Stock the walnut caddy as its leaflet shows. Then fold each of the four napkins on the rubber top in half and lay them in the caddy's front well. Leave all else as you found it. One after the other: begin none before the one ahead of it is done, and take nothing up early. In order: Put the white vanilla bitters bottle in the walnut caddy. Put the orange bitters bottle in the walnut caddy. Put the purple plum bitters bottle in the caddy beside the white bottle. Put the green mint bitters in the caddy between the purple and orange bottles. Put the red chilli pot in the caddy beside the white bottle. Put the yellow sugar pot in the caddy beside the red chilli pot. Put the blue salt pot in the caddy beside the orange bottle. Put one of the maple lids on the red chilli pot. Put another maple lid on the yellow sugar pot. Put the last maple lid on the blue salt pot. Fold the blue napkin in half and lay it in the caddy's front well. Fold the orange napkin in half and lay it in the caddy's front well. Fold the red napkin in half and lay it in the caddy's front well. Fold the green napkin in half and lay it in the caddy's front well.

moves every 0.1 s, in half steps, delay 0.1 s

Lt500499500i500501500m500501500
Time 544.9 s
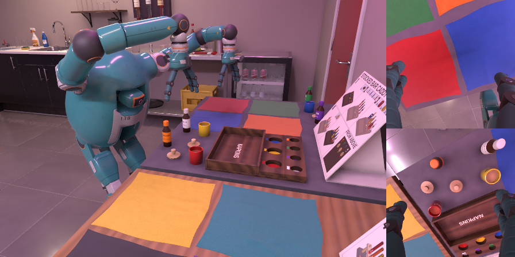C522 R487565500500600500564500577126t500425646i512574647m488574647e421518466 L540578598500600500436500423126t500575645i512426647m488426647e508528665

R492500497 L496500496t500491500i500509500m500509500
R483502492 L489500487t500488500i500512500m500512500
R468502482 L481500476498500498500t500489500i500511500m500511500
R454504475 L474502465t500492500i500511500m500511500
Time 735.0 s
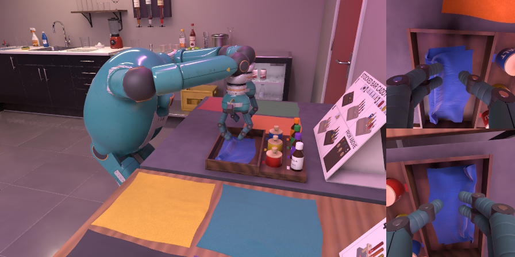C522 R531595463499600500405499531022t500480645i512519647m488519647e463541434 L543595504500600500595500470023t500520646i512481646m488481647e537544579

R505562509e512516503 L498562482
R503556506 L499558488500500500500
R502546504 L501546494
R500532502 L500530498
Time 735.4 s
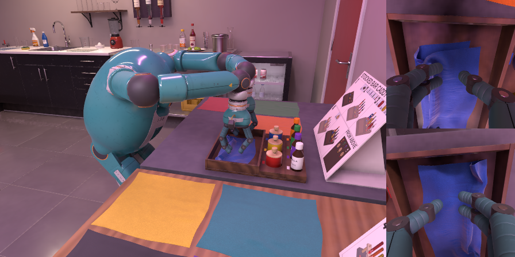C522 R532608465499600500405499531022t500480645i512519647m488519647e465546435 L543608501499600500595501470023t500520646i512481646m488481647e536551575

R500516502 L498516500
R500504500
L500500500
hold
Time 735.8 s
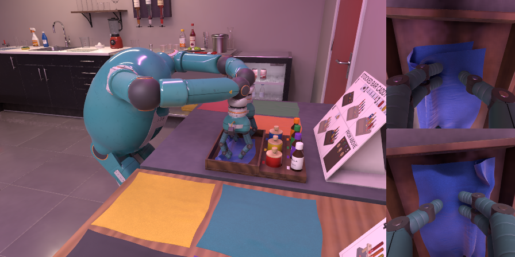C522 R533612465499600500405499531022t500480645i512519647m488519647e465547435 L543612500499600500595501469023t500520646i512481646m488481647e536554575

hold
R500500500
R500502500 L500500500
L500502500
R500502500
R500502500 L500502500
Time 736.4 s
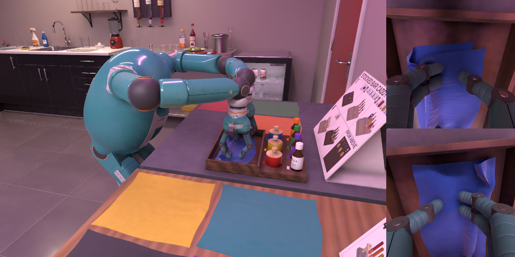C522 R533612465499600500405499531022t500480645i512519647m488519647e465548435 L543612500499600500595501470023t500520646i512481646m488481647e536554575

L500502500
R500502500
R500502500 L500502500
R500502500
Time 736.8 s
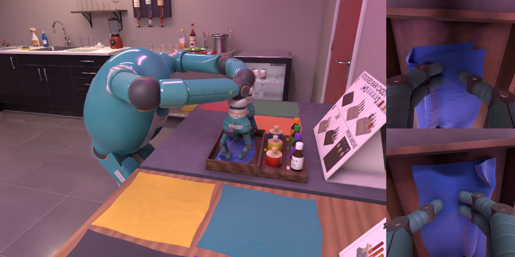C522 R533613465499600500405499531022t500480645i512519647m488519647e465548435 L543613500499600500595501470023t500520646i512481646m488481647e536554575

R500502500 L500502500
hold
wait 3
R500502500 L500502500
R500504500
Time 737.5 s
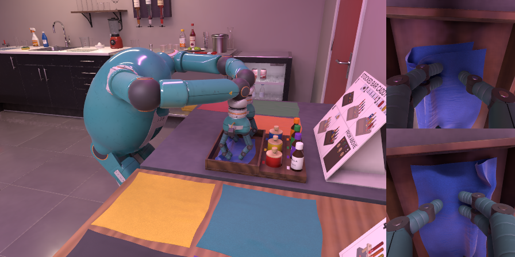C522 R533613465499600500405499531022t500480645i512519647m488519647e465548435 L543613500499600500595501470023t500520646i512481646m488481647e536554575

R500504500 L500504500
R500504500
L500504500
hold
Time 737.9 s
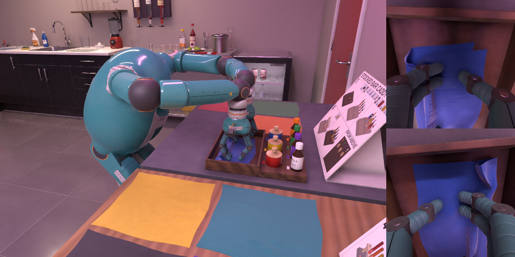C522 R533614465499600500405499531022t500480645i512519647m488519647e465548434 L543614500499600500595501470023t500520646i512481646m488481647e536554575

R500504500
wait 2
R502502500 L502502500
R506502501 L506502501
R510502501 L510502499
R512502499 L512502499
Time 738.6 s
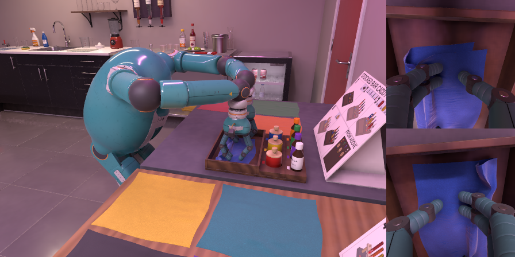C522 R533614465499600500405499531022t500480645i512519647m488519647e466548435 L543614500499600500595501470022t500520645i512481646m488481647e536555575

R512502499 L512502499
R512502499 L512502499m500501500
R512502499 L512502499
R512502499t500499501 L512502501
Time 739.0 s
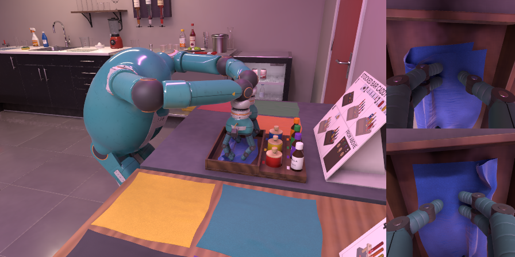C522 R535614465499600500405499530021t500480645i512519647m488519647e468549436 L545614500499600500595501470022t500519645i512480646m488480647e535555575

R512502499 L512502501t500502500
R512502499 L512502499
R510502499t500498501 L508502499m500500499
hold
